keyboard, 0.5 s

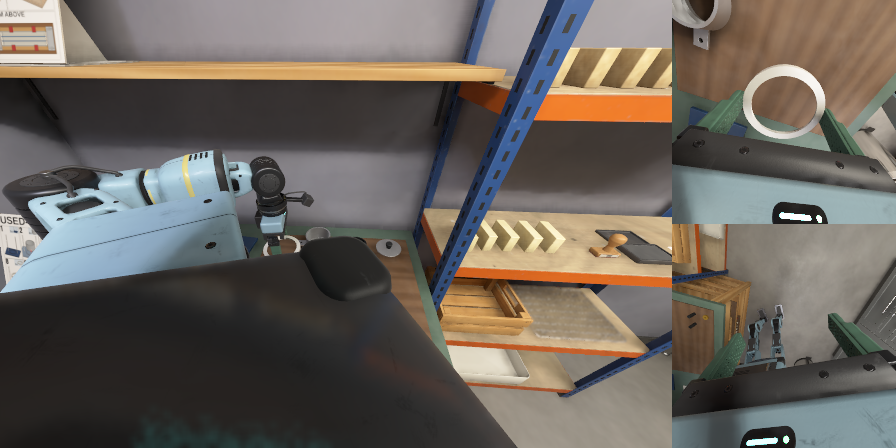R 459 115 -151, 0 100 0, 44 -1 -90, 110. L -149 426 446, 1 100 0, 9 0 -100, 99. Base. Head 64 38. Camera 598, 0 62 79, 100 0 0

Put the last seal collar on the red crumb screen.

L> a111 r34 w30 q5 x8
